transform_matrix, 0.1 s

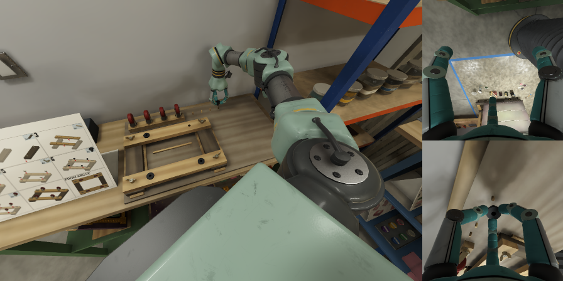R 561 -537 71, 0 0 -100, -91 41 0, 20, tips 0 -18 145, 18 10 146, -14 8 145. L 347 395 281, 0 0 -100, 0 -100 0, 142, tips 0 82 147, 71 -41 147, -71 -41 147. Base. Head -42 52. Camera 81 -51 603, 45 -41 -79, -68 -74 0
right matrix: -0.407 -0.913 -0.002 0.561 -0.913 0.407 0.004 -0.537 -0.003 0.003 -1.000 0.071; gripper: 0.020; thumb: 0.000 -0.018 0.145; index: 0.018 0.010 0.146; middle: -0.014 0.008 0.145
left matrix: 1.000 0.000 -0.002 0.347 0.000 -1.000 -0.001 0.395 -0.002 0.001 -1.000 0.281; gripper: 0.142; thumb: 0.000 0.082 0.147; index: 0.071 -0.041 0.147; middle: -0.071 -0.041 0.147
base: 0.000 0.000 0.000
head: -0.741 0.908

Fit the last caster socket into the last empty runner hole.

right matrix: -0.407 -0.913 -0.003 0.553 -0.913 0.407 0.004 -0.487 -0.002 0.004 -1.000 0.092; gripper: 0.006; thumb: 0.000 -0.007 0.140; index: -0.002 -0.002 0.134; middle: 0.002 0.002 0.136
left matrix: 1.000 0.000 -0.002 0.347 0.000 -1.000 -0.001 0.395 -0.002 0.001 -1.000 0.282
